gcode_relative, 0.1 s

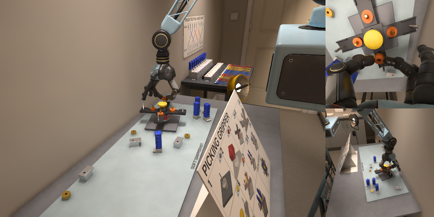R 615 -288 125, 0 1 -100, 100 -4 0, 19, tips 0 -24 158, 30 101 173, 0 18 160, -30 100 174. Camera 173 515 505, 44 -79 -43, -88 -47 -4

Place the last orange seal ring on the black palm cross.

G91 G1 X0.6 Y-0.4 Z-3.8 A0.0 B0.0 C0.0 S3.9
